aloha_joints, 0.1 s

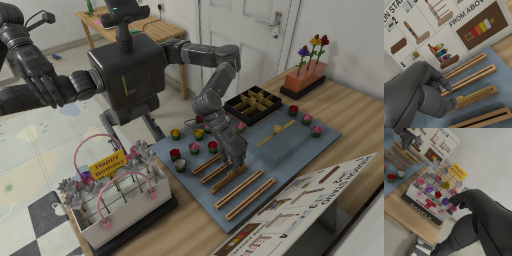R joints 151 73 -70 115 -68 115 -136, 296 -325 354, 0 0 -100, 99 11 0, 96, tips 15 -12 123, 21 106 124, 4 106 125, -13 107 122, -28 104 102. L joints 110 14 -95 73 61 -75 71, 670 28 96, 7 1 -100, -99 -12 -7, 7, tips 15 -31 124, 16 -63 126, 6 -44 74, -10 -40 66, -21 -39 59. Torso joints 174. Base. Camera 1013 -340 723, -61 41 -67, 60 80 -6
[1.919, 0.237, -1.654, 1.279, 1.073, -1.308, 1.243, 0.07, 0.015, -0.031, 0.124, 0.016, -0.063, 0.126, 0.006, -0.044, 0.074, -0.010, -0.040, 0.066, -0.021, -0.039, 0.059, 2.631, 1.274, -1.216, 2.007, -1.185, 2.013, -2.376, 1.00, 0.015, -0.012, 0.123, 0.021, 0.106, 0.124, 0.004, 0.106, 0.125, -0.013, 0.107, 0.122, -0.028, 0.104, 0.102, 0.174, 0.000, 0.000, 0.000]

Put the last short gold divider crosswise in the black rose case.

[1.906, 0.241, -1.659, 1.287, 1.060, -1.300, 1.253, 0.07, 0.015, -0.031, 0.124, 0.015, -0.062, 0.126, 0.006, -0.044, 0.074, -0.010, -0.040, 0.065, -0.021, -0.039, 0.059, 2.631, 1.273, -1.216, 2.007, -1.186, 2.012, -2.376, 1.00, 0.015, -0.012, 0.123, 0.021, 0.106, 0.124, 0.004, 0.106, 0.125, -0.013, 0.107, 0.122, -0.028, 0.104, 0.102, 0.174, 0.000, 0.000, 0.000]
